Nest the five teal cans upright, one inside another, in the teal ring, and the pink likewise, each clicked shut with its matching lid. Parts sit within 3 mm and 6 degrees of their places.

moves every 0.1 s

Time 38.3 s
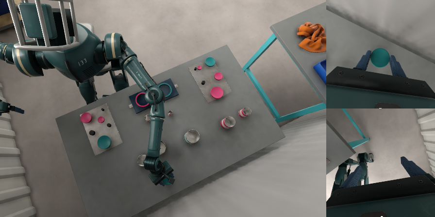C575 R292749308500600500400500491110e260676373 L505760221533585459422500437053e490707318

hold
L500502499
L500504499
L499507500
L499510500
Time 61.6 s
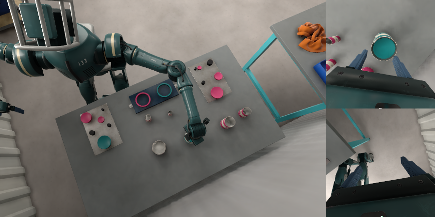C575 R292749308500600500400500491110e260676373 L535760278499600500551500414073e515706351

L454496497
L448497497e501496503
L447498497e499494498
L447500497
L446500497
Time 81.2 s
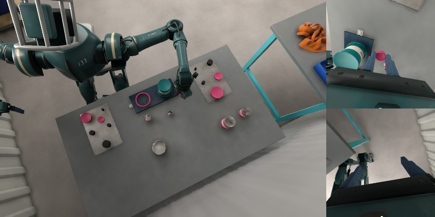C575 R292749308500600500400500491110e260676373 L525758339501600501548500412027e515711411

L473506456
L476513462
L481519470
L488522481
L495520491
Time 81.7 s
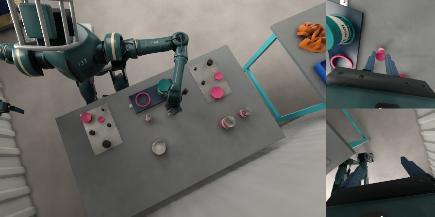C575 R292749308500600500400500491110e260676373 L512766319500600501548501412027e520710393

L499512497
hold
L500500500
hold
hold
L499501498
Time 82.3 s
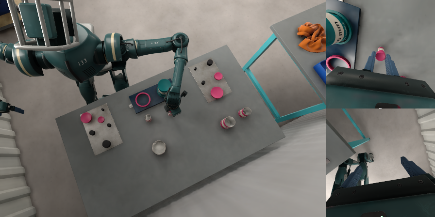C575 R292749308500600500400500491110e260676373 L511769318500600500548500412027e520710392

L498502497
L497504496
L497506496
L498506497
L498506499
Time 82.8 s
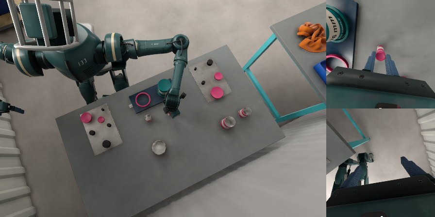C575 R292749308500600500400500491110e260676373 L510771316500600500548500412027e520711390

L499507500
L500508500
L500508500
L500509500
L500508500
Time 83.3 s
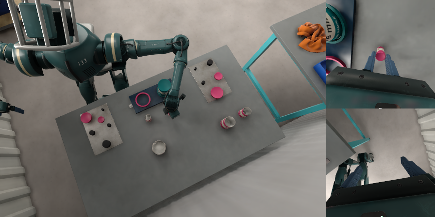C575 R292749308500600500400500491110e260676373 L510775316500600500548500412027e520711389

L500509502501500501500
L500511502
L500513502
hold
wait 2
L500505501501500500500
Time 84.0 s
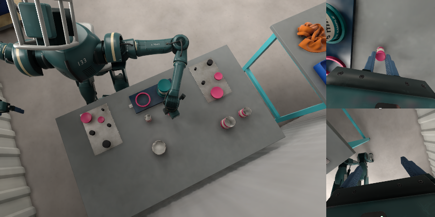C575 R292749308500600500400500491110e260676373 L510776316500600500548500412027e520711389

L500499500500500500500
L500492500
L498484500
L493476498
L487472496
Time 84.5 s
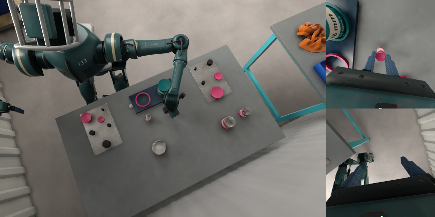C575 R292749308500600500400500491110e260676373 L508769315500600500548500412027e520710390

L476472494
L467475492
L461481491500501500500
L457486490
L458491490
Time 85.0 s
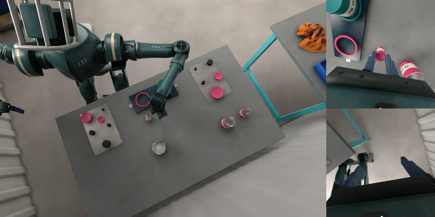C575 R292749308500600500400500491110e260676373 L493758312500600500547500412027e521710379

Re500500501 L461495491e498496471
L470499493
L480501495
L489502498
L497501499
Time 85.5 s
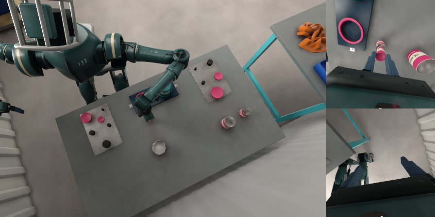C575 R292749308500600500400500491110e260676373 L476756308500600500547500412027e520709368

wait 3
L500500500
hold
L500501500
L500502500
L500503500
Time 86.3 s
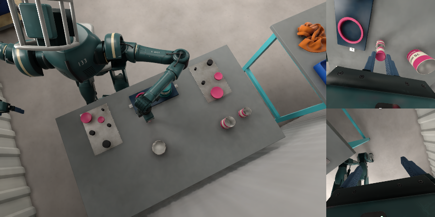C575 R292749308500600500400500491110e260676373 L476757308500600500547500412027e520709368

L500504500
L500505500
L500507500
L500509500
L500514500
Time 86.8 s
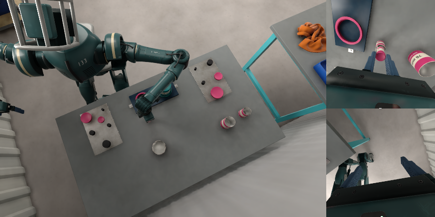C575 R292749308500600500400500491110e260676373 L476760308500600500547500412027e520710368

L500522500
L500526500
L500523500
L500515500
hold
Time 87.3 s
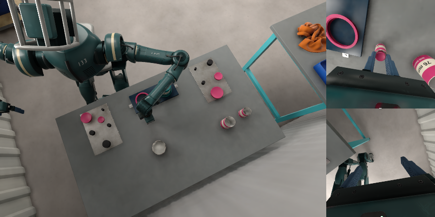C575 R292749308500600500400500491110e260676373 L476772308500600500547500412027e520712368

L500501500
hold
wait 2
L500500500501500500510
L500500500500500500506
hold
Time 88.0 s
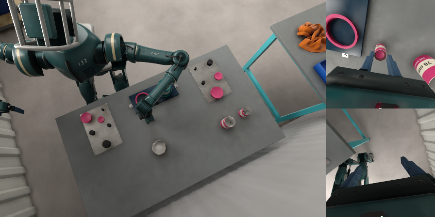C575 R292749308500600500400500491110e260676373 L476772308500600500547500412033e520712368

hold
hold
hold
L500493500
L500485500
L500483500500501500500
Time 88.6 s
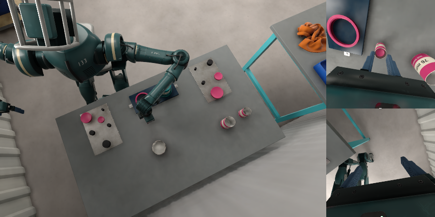C575 R292749308500600500400500491110e260676373 L476768308500600500547500412033e520712369

L500484500
L500490500
hold
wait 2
B498503499
B496508496
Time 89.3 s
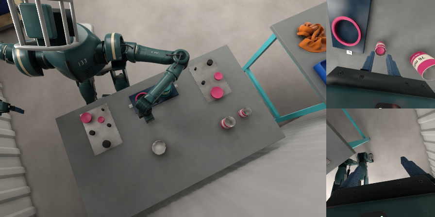C575 R292749308500600500400500491110e261676374 L476764308500600500546500411033e520711369

B494513494
B492518491
B489523489
B487528487
B486531486
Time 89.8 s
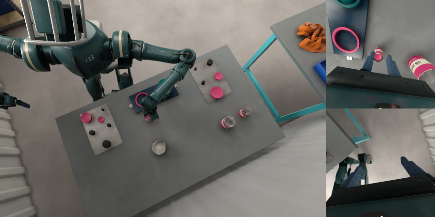C575 R299749316500600500400500494110e271676384 L482764310500600500544500410033e530711370

B485533484
B485534483
B484535483
B484536483
B484535484
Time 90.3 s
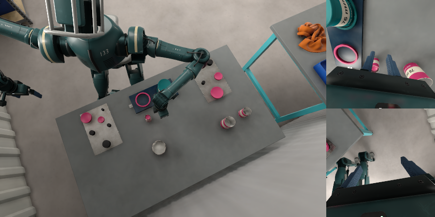C575 R314749333500600500400500501110e289676402 L497764315500600500537500407033e547711371

B485534484
B486531485
B487529486
B489524488
B490520490
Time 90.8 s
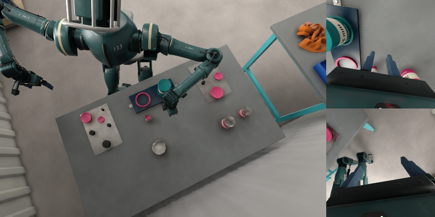C575 R326749345500600500400500506110e306676416 L508764317500600500532500405033e562711371

B493515493
B495510495
B498505497
hold
hold
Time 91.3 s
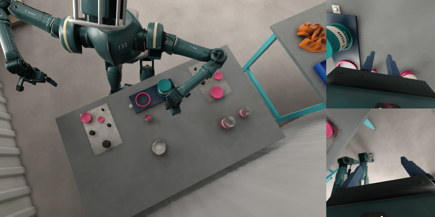C575 R331749350500600500400500508110e311676420 L512764318500600500530500405033e566711370

hold
hold
L494496499
L485493498500501500500
L473495498500502499500
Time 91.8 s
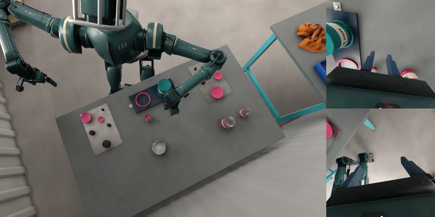C575 R331749350500600500400500508110e311676420 L509763318500600500530500405033e565711368

L462500497501502498521
L454503495501503498500
L450504494501504498500
L447504495501504497500e463499450
L447505495500505497500e459498454
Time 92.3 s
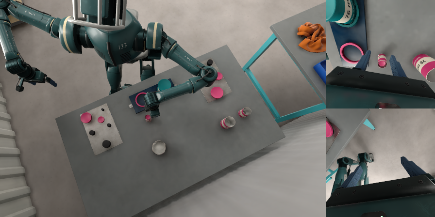C575 R331749350500600500400500508110e311676420 L487764315504600502524501403054e551711343

L447505495500505497500e456500458
L448506495501505497500e452501462
L448506494501506497500
L446506495500506497500
L448507495500505497500
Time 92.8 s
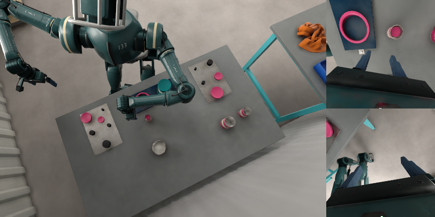C575 R331749350500600500400500508110e311676420 L455767312512599502514501401054e522712323

L448507495500506497500
L448508494500506498500
L447509494500505498500
L447509494500504497500
L448510494500504497500
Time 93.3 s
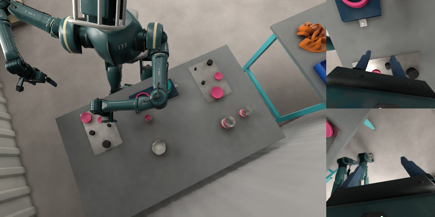C575 R331749350500600500400500508110e311676420 L425771309518598502504501400054e490714317

L451511495500504498500
L454512495500504499500
L465512495
L477511496499501500500
L489507498
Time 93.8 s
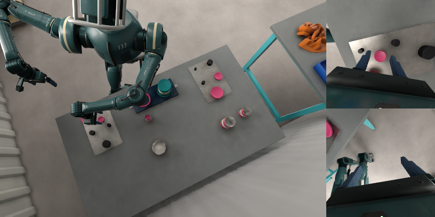C575 R331749350500600500400500508110e311676420 L404778307521598501499502400054e465717322

hold
hold
hold
L500505499
L500510498
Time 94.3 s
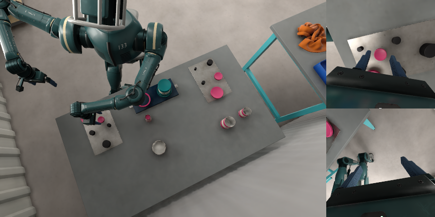C575 R331749350500600500400500508110e311676420 L403779307521598501499501400054e465717323

L500513499
L500513499
L500510499
L500506500
hold
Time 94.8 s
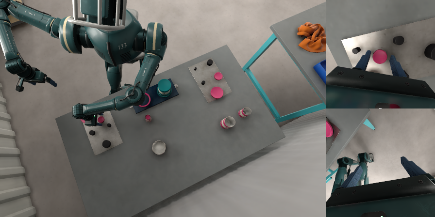C575 R331749350500600500400500508110e311676420 L403785307521598501499501400054e464720323

L500501500
L500500500500500500460
L500500500500500500460
L500500500500500500460
L500500500500500500460
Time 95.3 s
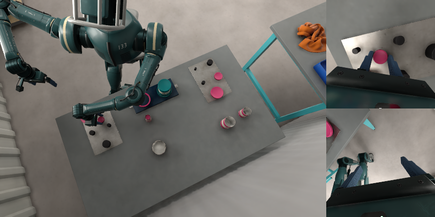C575 R331749350500600500400500508110e311676420 L403785307521598501499501400041e464720323

L500500500500500500490
L500500500500500500490
L500500500500500500490
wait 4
L502492500
L505484499
L514480499
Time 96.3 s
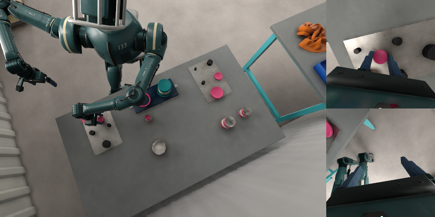C575 R331749350500600500400500508110e311676420 L404783307521598501499501400040e466718322

L525480500
L536481501
L542482501
L546483501
L548485501
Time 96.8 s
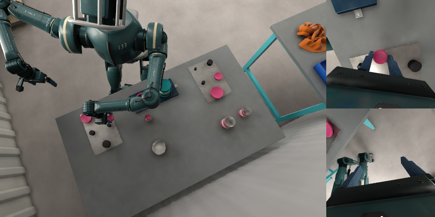C575 R331749350500600500400500508110e311676420 L424771307520598500499500400040e487712317

L548487501
L548488501
L548489501
L549490501
L548490501
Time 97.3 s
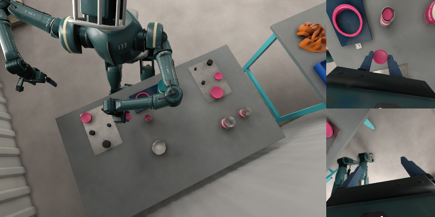C575 R331749350500600500400500508110e311676420 L450765307520598500499500400040e513709320

L548490500
L546492500
L543493501500501500500
L533495501
L523498500
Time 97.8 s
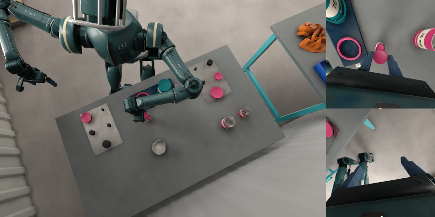C575 R331749350500600500400500508110e311676420 L474760308520598500498500400040e535707330

L511500500
hold
L500500500
hold
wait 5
L499503500
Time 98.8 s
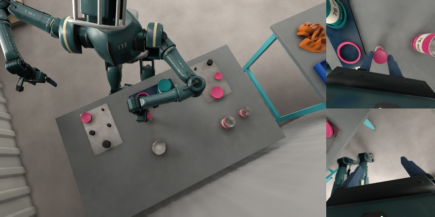C575 R331749350500600500400500508110e311676420 L477760308520598500498500400040e537707331

L500506500
L500511499
L500514500
L500516500
L500517500
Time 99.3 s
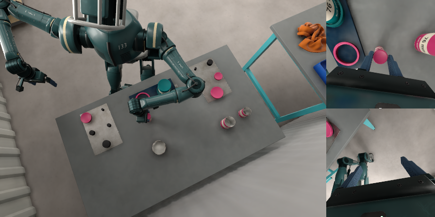C575 R331749350500600500400500508110e311676420 L477765308520598500498500400040e537710331

L500513500
L500510500
L500509500
L500509501
L501511501501500500500
